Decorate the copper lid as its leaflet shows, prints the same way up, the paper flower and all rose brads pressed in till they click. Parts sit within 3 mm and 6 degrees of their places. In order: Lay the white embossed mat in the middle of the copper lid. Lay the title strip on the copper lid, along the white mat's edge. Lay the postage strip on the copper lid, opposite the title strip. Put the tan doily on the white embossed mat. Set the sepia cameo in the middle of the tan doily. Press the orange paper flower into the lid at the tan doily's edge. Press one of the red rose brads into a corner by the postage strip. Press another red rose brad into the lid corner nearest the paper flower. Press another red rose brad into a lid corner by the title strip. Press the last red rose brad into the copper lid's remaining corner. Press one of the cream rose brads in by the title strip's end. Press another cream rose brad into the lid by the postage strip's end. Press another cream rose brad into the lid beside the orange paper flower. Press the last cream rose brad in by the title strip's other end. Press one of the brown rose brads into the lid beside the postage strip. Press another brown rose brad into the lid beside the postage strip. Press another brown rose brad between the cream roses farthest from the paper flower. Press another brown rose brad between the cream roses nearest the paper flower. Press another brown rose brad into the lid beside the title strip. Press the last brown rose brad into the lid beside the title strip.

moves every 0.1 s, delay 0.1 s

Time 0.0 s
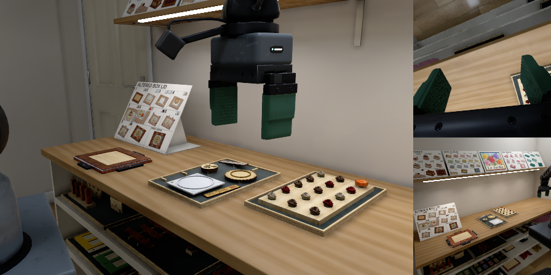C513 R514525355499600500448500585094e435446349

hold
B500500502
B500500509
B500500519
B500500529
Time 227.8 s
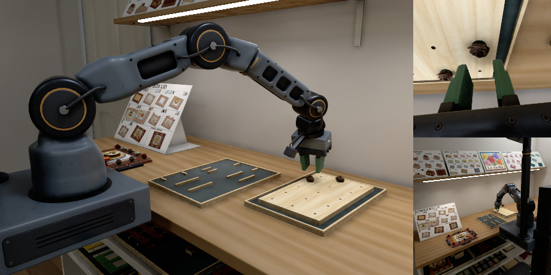C513 R577581483516596522421500561030e500496441

R500516500
R500517500
R500511500
R499505500
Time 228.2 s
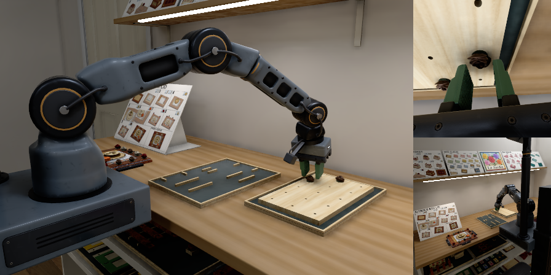C513 R577587483516596522421500561030e501499441

hold
hold
R500499500500500500484
hold
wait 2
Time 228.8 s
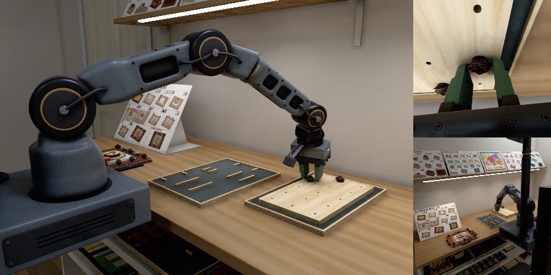C513 R577588483516596522421500561030e501499441

hold
hold
hold
hold
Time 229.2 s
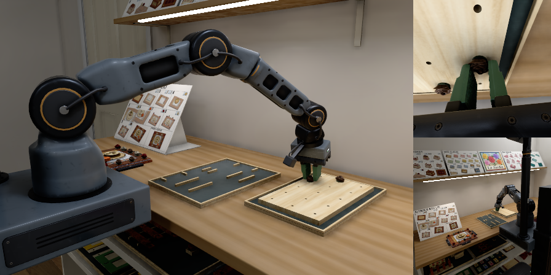C513 R577588483516596522421500561018e501499441

R500499500
R500489500500500500496
R498479501
R487479506500499500500
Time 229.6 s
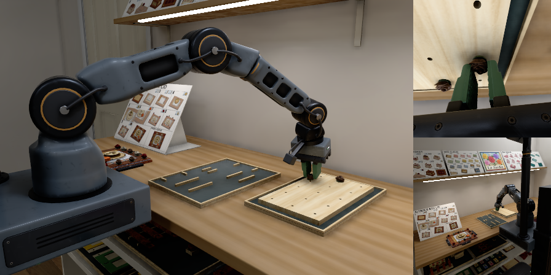C513 R576582483516596522421500561017e500496441

R474486513500497500500
R462492520500495500500
R455497523500495500500
R451500524500495501500
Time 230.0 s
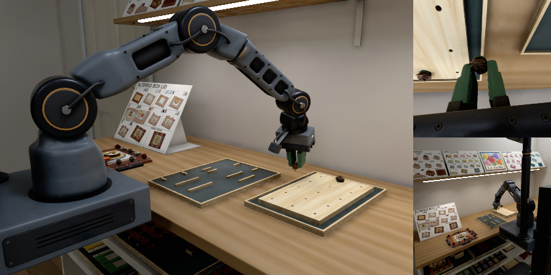C513 R559579491515596523417500555017e492484444

R450500524500495501500
R451499524500494500500
R451499525500494500500
R451500525500495501500
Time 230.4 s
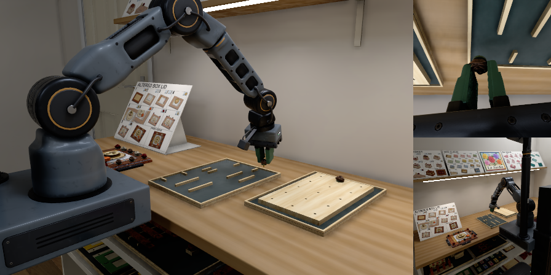C513 R540579500514596524413500549017e482476449

R451500524500495501500
R451500524500494500500
R451500524500494500500
R451500525500495500500
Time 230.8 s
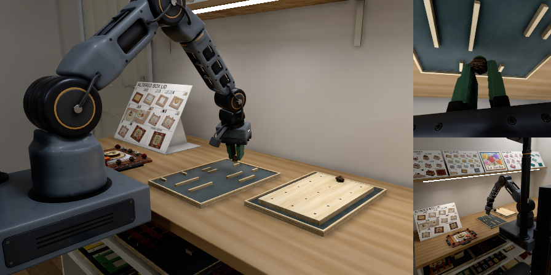C513 R519579510512596524409500542017e472471454

R451500524500495501500
R451500524500495501500
R451500524500494500500
R451499525500494500500
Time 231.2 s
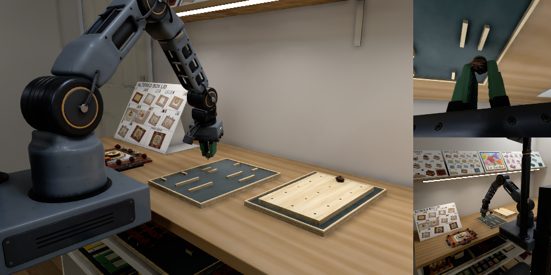C513 R497579520510596525406500535017e462468459

R450499525500495501500
R451500524500495501500
R451500524500494500500
R451500524501494500500
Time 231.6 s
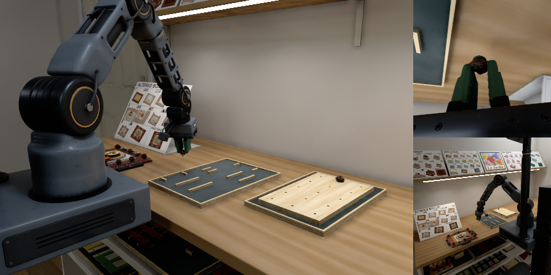C513 R473579532508596525403501526017e452468464

R451500524501495500500
R451500524500495501500
R451500524500495501500
R451500524500494500500
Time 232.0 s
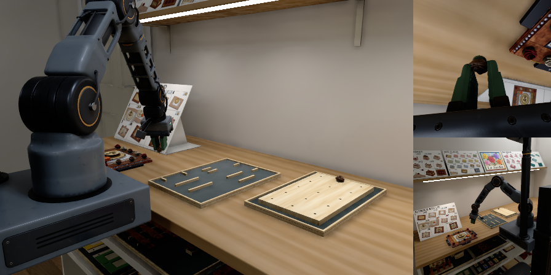C513 R455579541506596526402500520017e442471469

R451500524500494500500
R451500524500495500500
R451500524500495501500
R451501524500494501500
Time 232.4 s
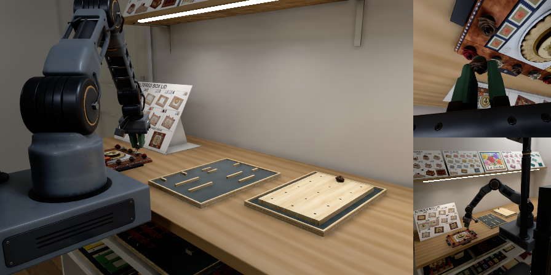C513 R433579551504596526401501512017e432475473

R451501524501494500500
R451501524501495500500
R451501524500495500500
R451502524500495500500
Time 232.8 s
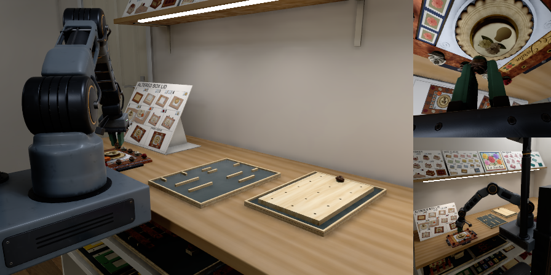C513 R412580561502596526400501504017e422484478

R452502524501494501500
R458503521501495501500
R465505517500496500500
R477508511
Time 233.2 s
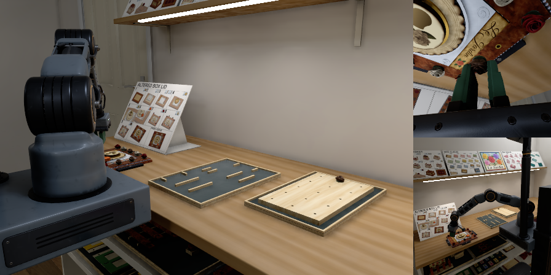C513 R393581570500596526400501497017e413497483

R488510506
R496507503501499501500
R499503501
hold
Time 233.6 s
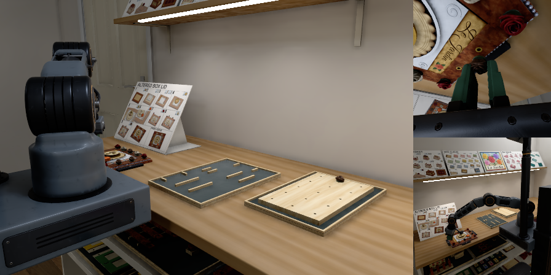C513 R390584572499596527400500495017e412502484

hold
R501503500
R500507500
R500508500
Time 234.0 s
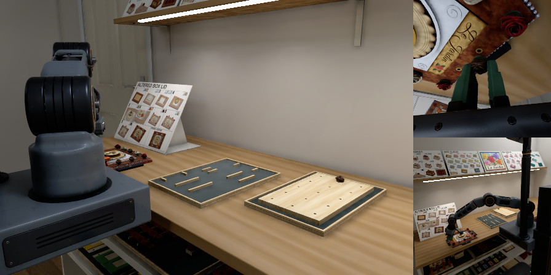C513 R390586572499596527400500495017e412502484

R500506500
R500507500
R500509500
R500507500
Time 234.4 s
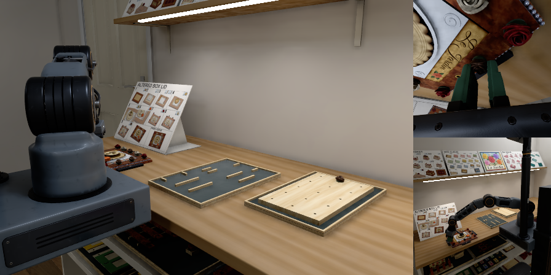C513 R390589572499596527400500495017e412504484

R500504500500500500490
hold
hold
hold
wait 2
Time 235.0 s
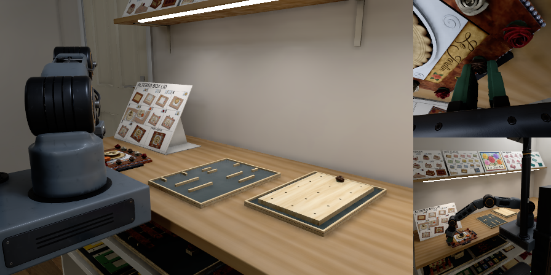C513 R390589572499596527400500495015e412505485

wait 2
R500509500
R500513501
hold
R500513501
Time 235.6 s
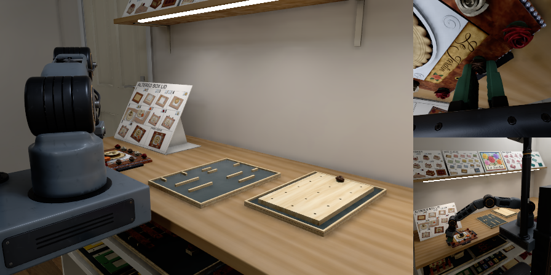C513 R390589572499596527400500495015e412505485

hold
hold
R500507501
R500502500500500500515
R500501500
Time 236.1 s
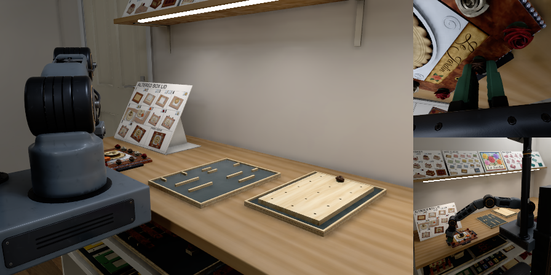C513 R390589572499596527400500495015e412505484

hold
hold
hold
R500499500
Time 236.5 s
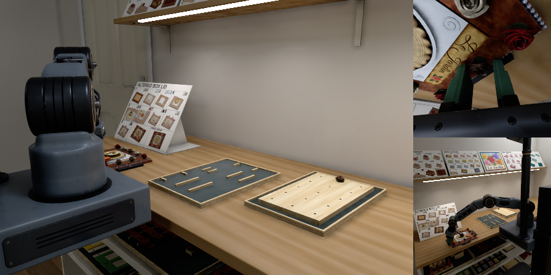C513 R390589572499596527400500495030e412505485

R500497500
R500490500
R503482499
R514482494500502500500
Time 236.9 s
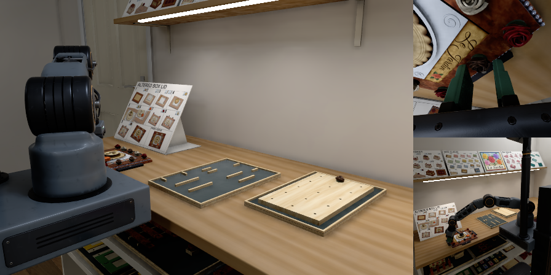C513 R390586572499596527400500495030e412502484

R527486488501504500500
R539492483501506500500
R546497479501507500500
R550500477502507500500
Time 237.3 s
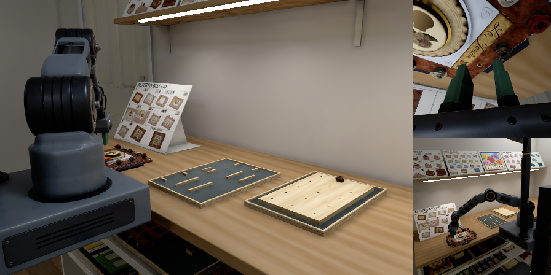C513 R403581566501596528400500502030e419488480

R550500477502507499500
R550499477501508499500
R550499477501508500500
R550499477502507500500
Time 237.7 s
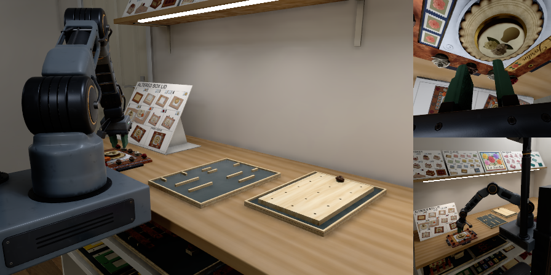C513 R425581557504595531401500513030e429478475

R550500477502507499500
R550500478501507499500
R550500478501508499500
R551499477501508499500
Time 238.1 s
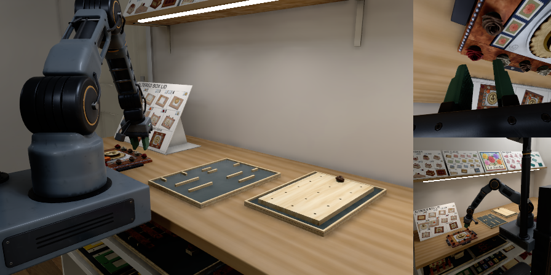C513 R446581547508594533403500523030e439472471

R550499477502507499500
R550500477502507499500
R550500477501508499500
R550499477501508499500
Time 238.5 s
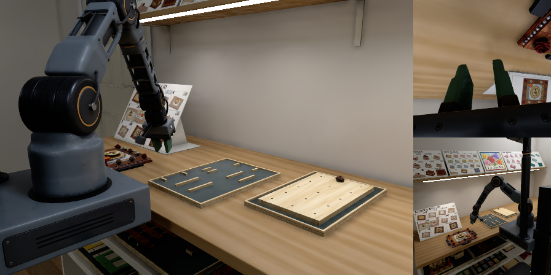C513 R471581536513593534406500535030e449469466

R550499477502507499500
R551499477502507499500
R551500477501507499500
R550500477501507499500
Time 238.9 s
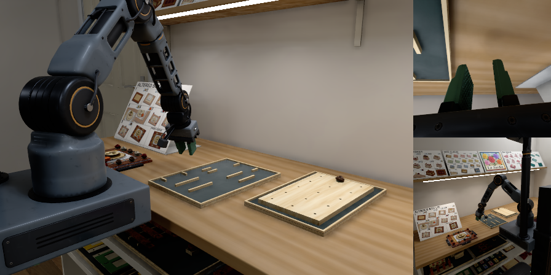C513 R490580528517592535410500544030e459469461

R550500477502508499500
R550499477502508499500
R550499477501507499500
R550500477501507498500
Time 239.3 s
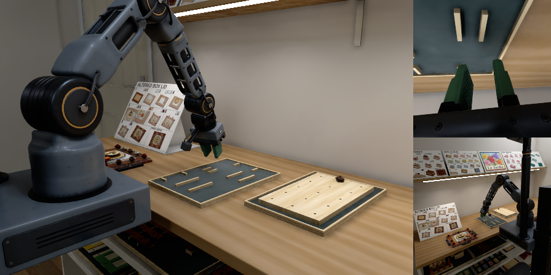C513 R511580518522591535416499554030e468470456

R550501476501508498500
R550500476502508498500
R550500476502507499500
R550500476502507499500
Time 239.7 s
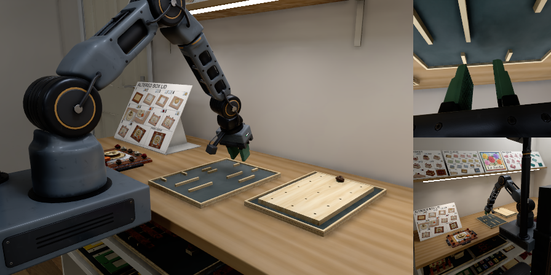C513 R536580507528590535423499564030e478474451

R550500476501508498500
R550499476501508498500
R550499476501507498500
R550500476501507498500
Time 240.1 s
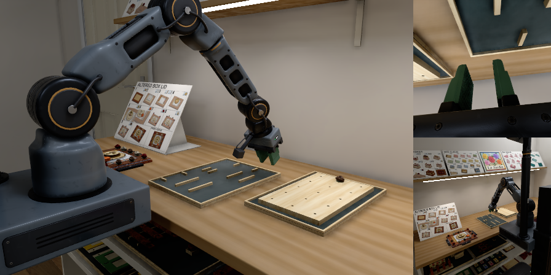C513 R555580499533588533430499571030e487480446

R550500477502507498500
R550500477502508498500
R549500476501508498500
R547500477501507498500
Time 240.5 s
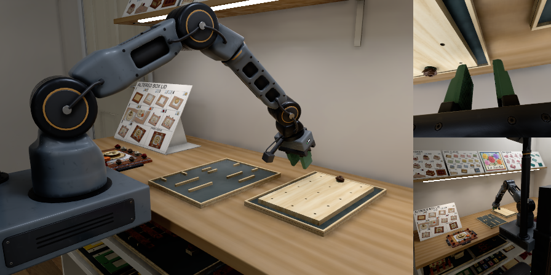C513 R577580489538587531438499578030e496489442

R545499479501507498500
R537499483501506498500
R527500487501504498500
R514500493500502499500
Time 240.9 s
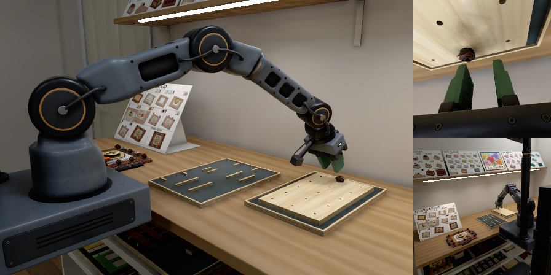C513 R596580480543585529445499584030e503501438

R505500498
hold
hold
R502506502
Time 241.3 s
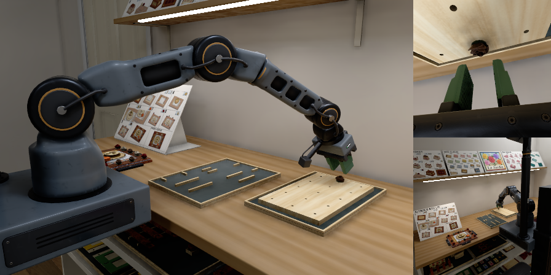C513 R597580480544585528446500584030e503502438

R505511504
R504513503
R502511501
R501508500
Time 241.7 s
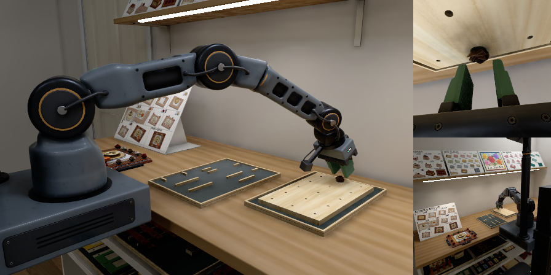C513 R598585481544585528446500584030e504508439

R501506501
R500503500
R499501500
hold
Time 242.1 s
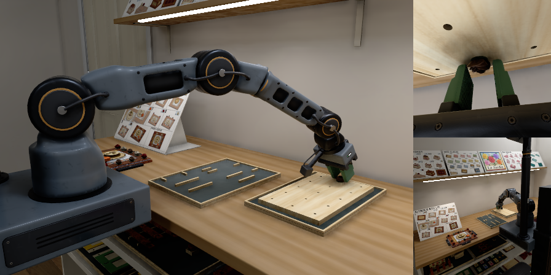C513 R598587481544585528446500584030e505509439

R500500500500500500484
hold
hold
hold
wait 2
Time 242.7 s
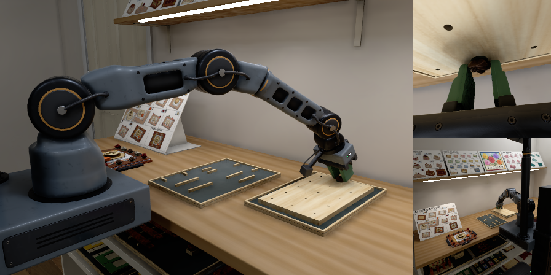C513 R598587481544585528446500584020e505509439

R500499500
R500489500
R498479501
R487478507500498500496
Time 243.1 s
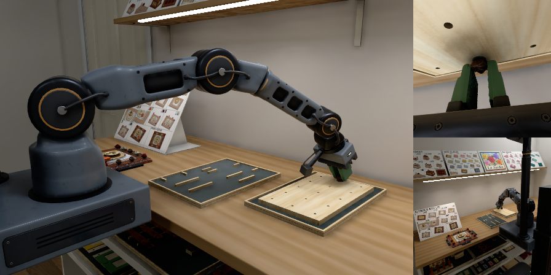C513 R598584481544585528446500584017e504506438

R474484515500496501500
R463491522500494501500
R456496525499493501500
R452499527499493501500
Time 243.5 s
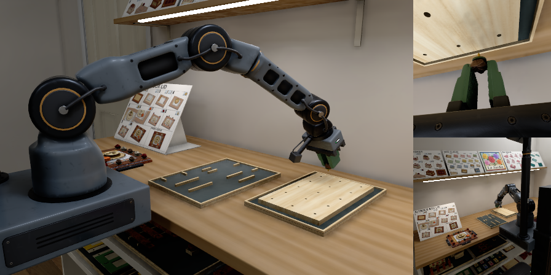C513 R583578489541586531439500580017e497491442

R451499528499492501500
R451498527499492501500
R452498527499492501500
R452499528500492501500
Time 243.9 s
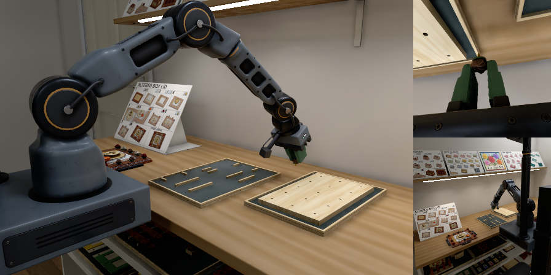C513 R562577500537586534431501572017e488481447

R452499528500493502500
R451499527499493502500
R451498527499492501500
R452499527499492501500
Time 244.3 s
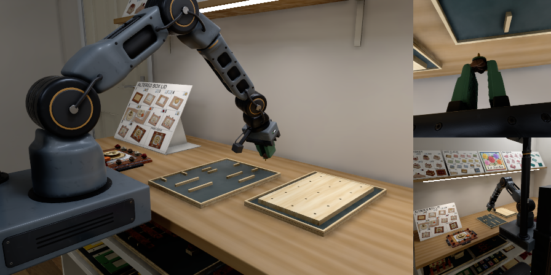C513 R543576510532587537424500565017e479475452

R452499527499492501500
R451499528500492501500
R451498528500493501500
R451499527499493500500
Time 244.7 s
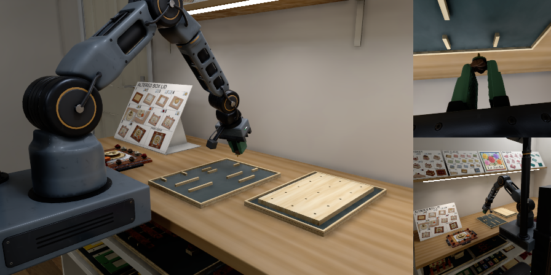C513 R522576522527588540417500556017e469471457

R451499527499492500500
R451499527500492501500
R451499526500492501500
R451500526500492500500
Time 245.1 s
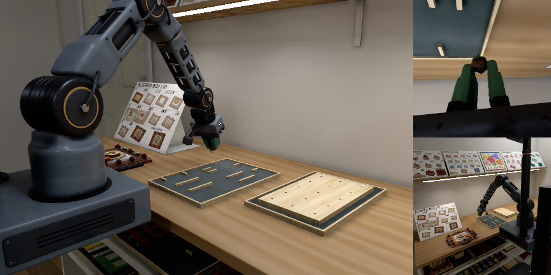C513 R501575533522588542411500546017e460470462

R450501526500492500500
R450501525500493500500
R450501525501493500500
R450501525501492500500
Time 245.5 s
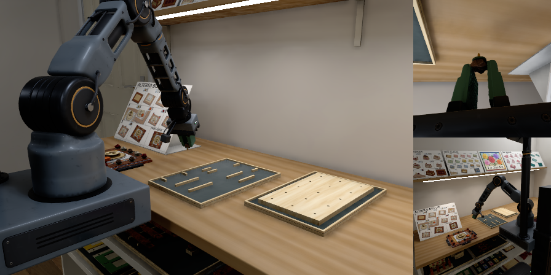C513 R477576545517588544406501535017e450471467

R449502524501492500500
R449502523501492500500
R449502523501493500500
R450502524501493500500
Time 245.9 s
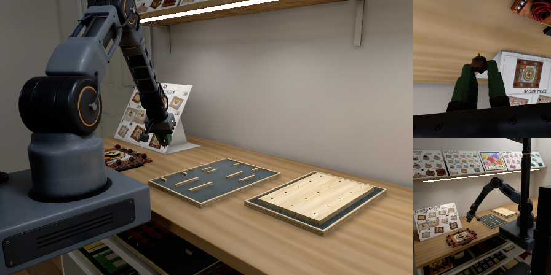C513 R458577554513588546403501525017e441473471

R450503524501492500500
R449503523502492500500
R449502523502492501500
R449502523501492501500
